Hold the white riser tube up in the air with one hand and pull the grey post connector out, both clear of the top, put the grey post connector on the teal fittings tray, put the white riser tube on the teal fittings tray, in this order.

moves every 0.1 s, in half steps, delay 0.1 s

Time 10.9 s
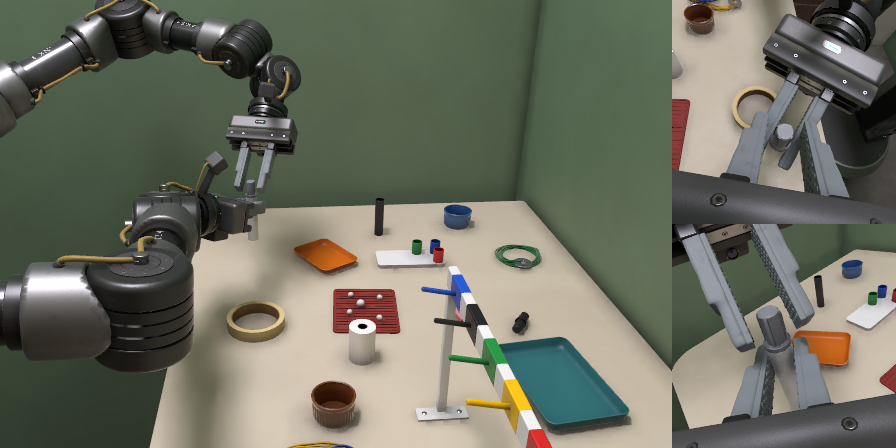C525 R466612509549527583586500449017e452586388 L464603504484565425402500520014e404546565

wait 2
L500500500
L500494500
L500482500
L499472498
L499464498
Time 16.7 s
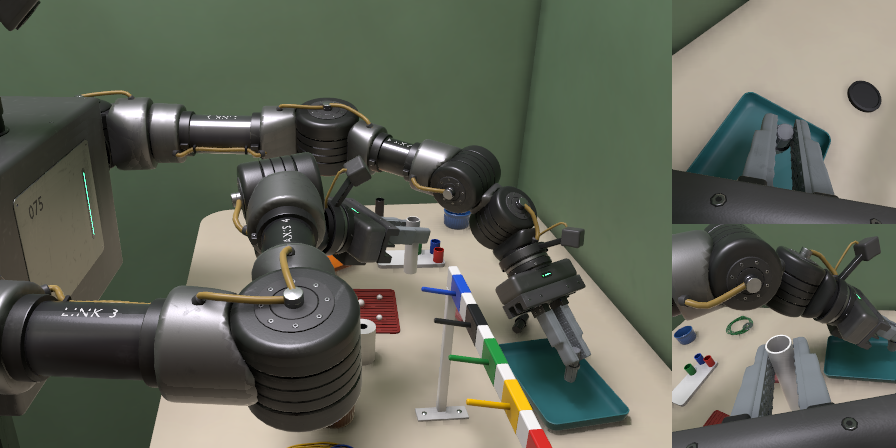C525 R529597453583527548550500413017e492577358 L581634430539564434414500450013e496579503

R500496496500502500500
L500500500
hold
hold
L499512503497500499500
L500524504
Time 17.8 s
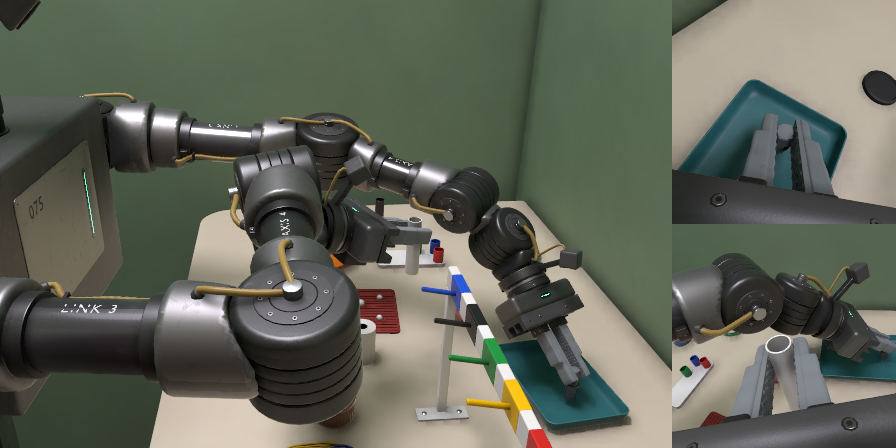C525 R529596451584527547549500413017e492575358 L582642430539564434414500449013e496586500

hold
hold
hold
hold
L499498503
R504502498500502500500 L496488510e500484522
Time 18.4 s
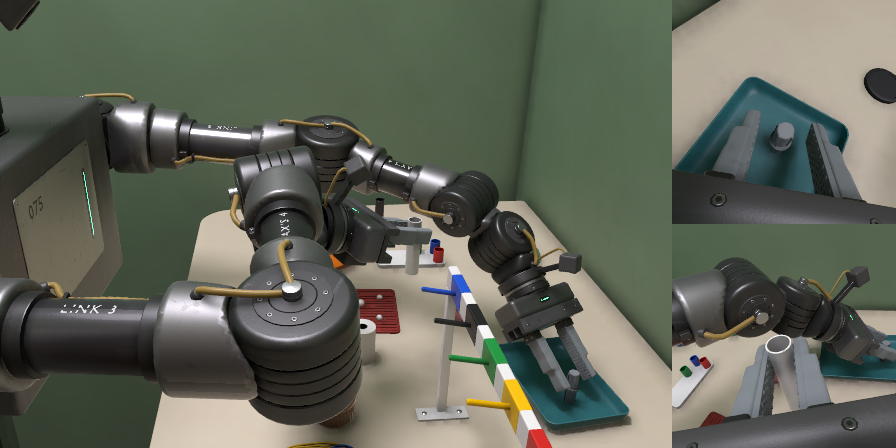C525 R529596451584527547549500413017e492575358 L582643430539564434414500449040e496586500

R512502497500504500500 L492476521
R527494497500512500500 L487458540
R545484498500522500500e504458550 L485448556
R566470502498532501500e497418575 L490446574
R583462506498538501500e487392586 L497450584
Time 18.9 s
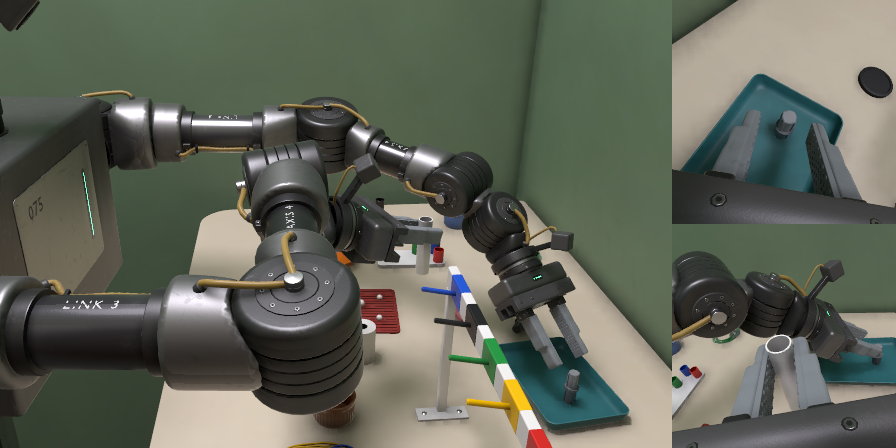C525 R534595451587527541542501409017e493573362 L580636437540564434414500449040e495580511

R596462507500540500500e482406595 L503460588
R603470506500542500500 L509470587
R604492504500540500500 L514476585
R599516503500536500500 L517480586
R592546502499532498500e494544579 L517482582
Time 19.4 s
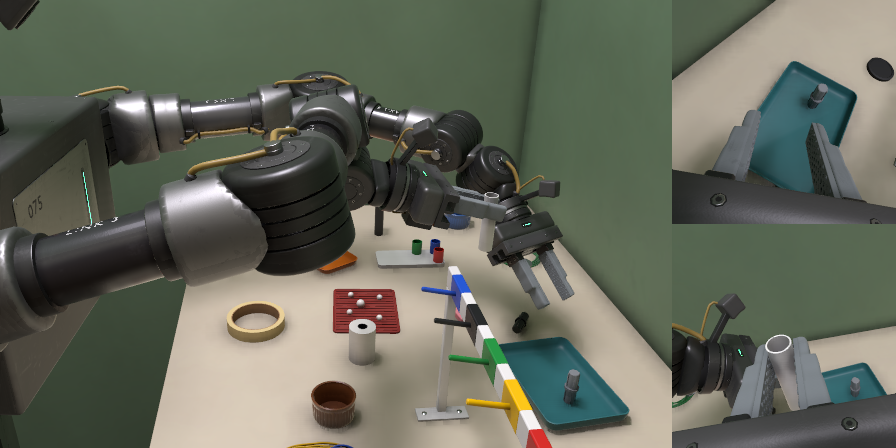C525 R559589452596528507507500400017e489558388 L581626460539564434414500449040e492573527

R581568501499530498500 L515482576
R566590496499526498500 L513486566
R553600493500520500500 L511488556
R542608491500514500500 L508488544
R533608490500510500500 L506488539
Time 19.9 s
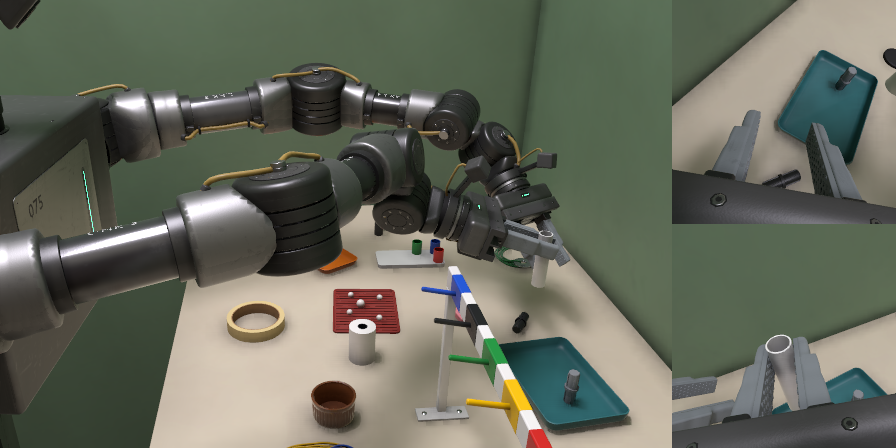C525 R576605452595528486486500401017e487570402 L584622476539564434414500449040e491571530

R523602492e495576515 L503488532
R516588496e497570499 L502490525
R511568495e501554493 L501492517
R508548494e500536496 L502494510
R504526498 L501496506
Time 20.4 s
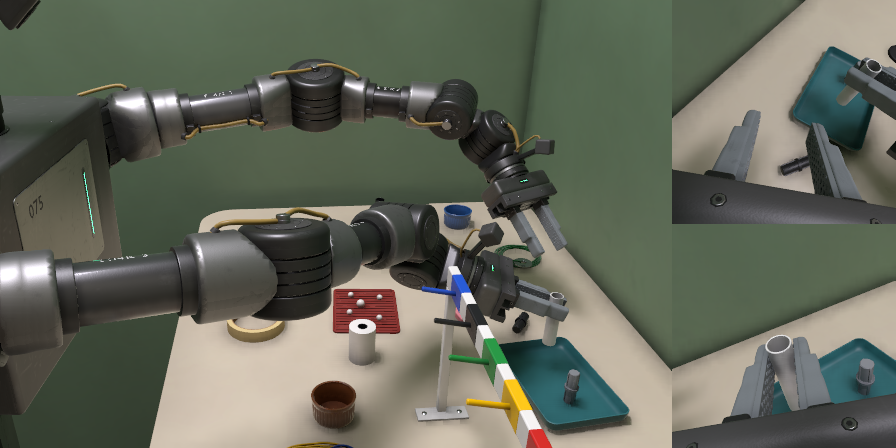C525 R582629450594528482481499402017e486588406 L585620484539564434414500449040e491570531

hold
hold
hold
hold
R499512498502500499500
R499522498
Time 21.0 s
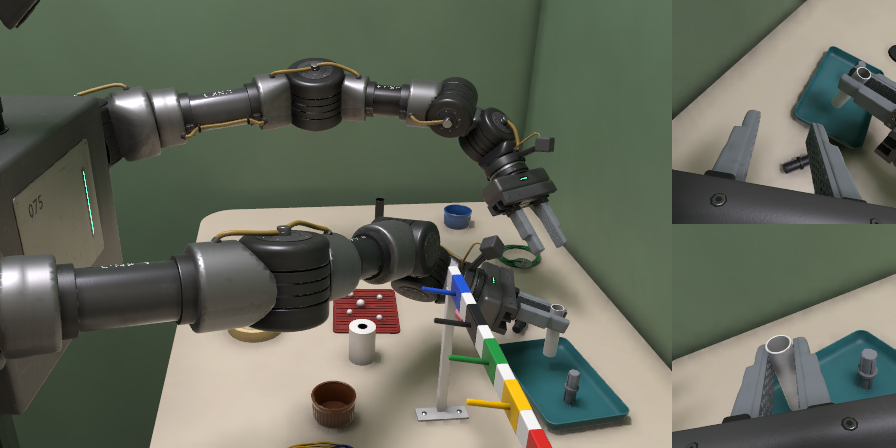C525 R582631450594528482482500402017e486589406 L585619484539564434414500449040e491570531

R499528498
R500522500
R500518500
R500514500499500498523
hold
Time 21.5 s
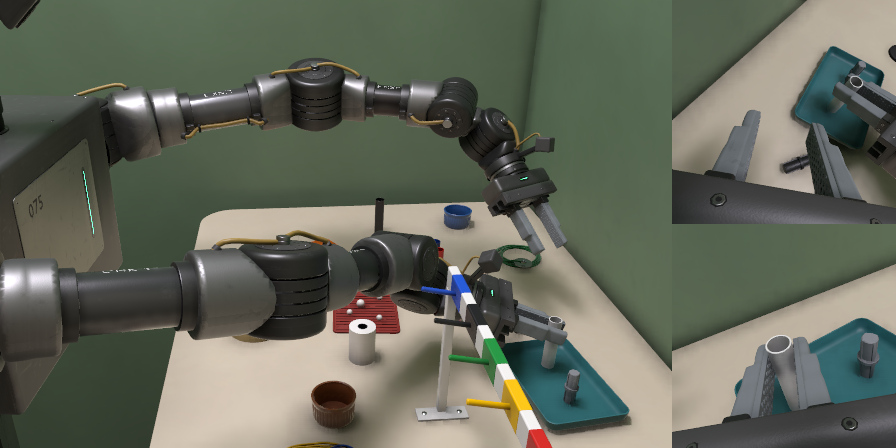C525 R582636450595528483482500402017e485592407 L585619484539564434414500449040e491570531

R498502501500500500500
hold
R500500500
hold
R498498501
R487492501
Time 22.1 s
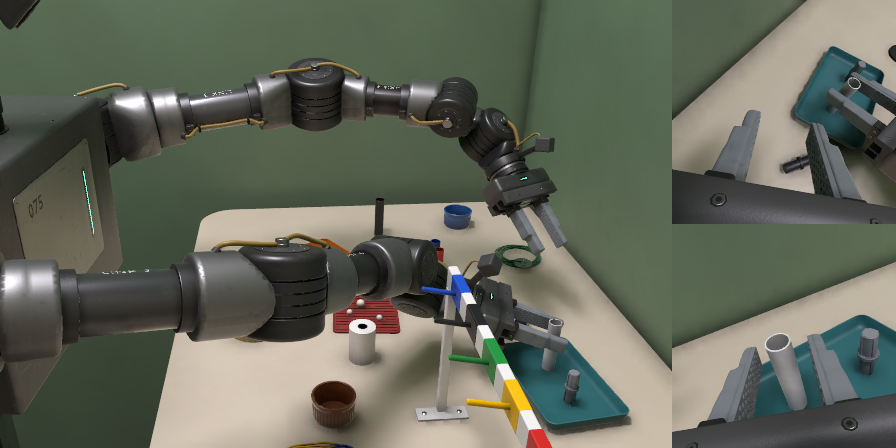C525 R582637450595527482482500402040e485593407 L585619484539564434414500449040e491570531

R473480503
R456464508
R446448510
R449426509e515478468
R461412506
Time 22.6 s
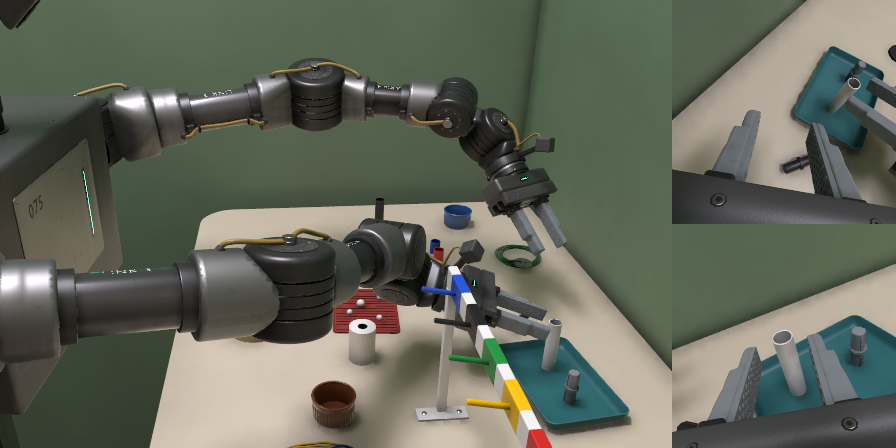C525 R573630451595527483482500402040e488588400 L585619484539564434414500449040e491570531

R477408503
R488414503
R492434501
R490456502
R492480501
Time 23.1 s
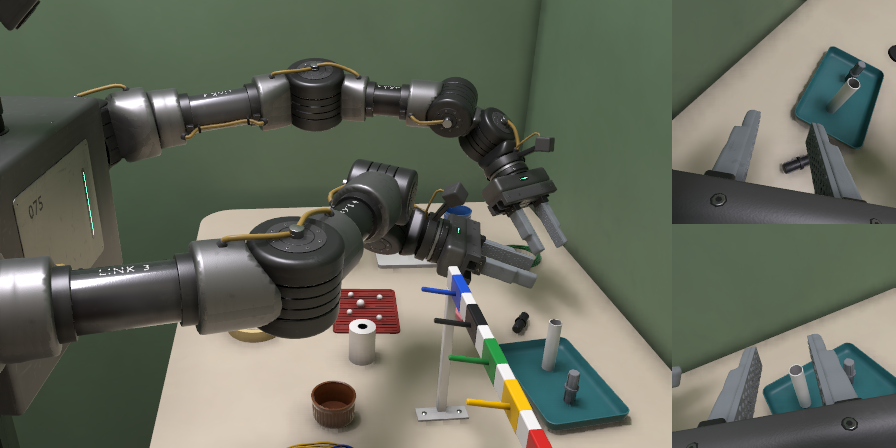C525 R568610452595527483482500402040e489583398 L585619484539564434414500449040e491570531

hold
hold
hold
hold
hold
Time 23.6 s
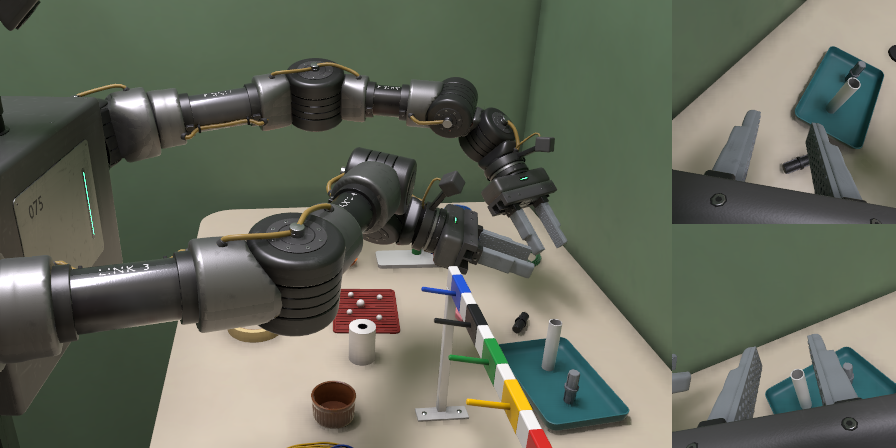C525 R567608453595527482482500402040e489583398 L585619484539564434414500449040e491570531

hold
hold
hold
hold
hold
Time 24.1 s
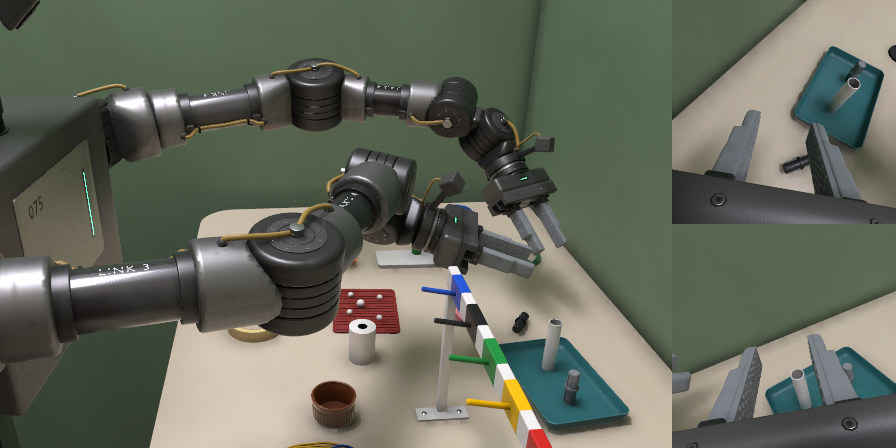C525 R567608453595527482482500402040e489583398 L585619484539564434414500449040e491570531

done
